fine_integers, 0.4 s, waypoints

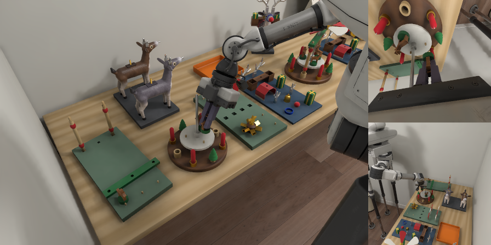R 575 141 145, -21 46 -86, -91 -41 0, 8. Base. Camera 43 370 679, 71 -22 -67, -33 -94 -4
57458,14069,14545,-23373,15138,6321,770,0,0,0

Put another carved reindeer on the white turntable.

58060,14329,11762,-21942,16737,5950,0,4,11,-2
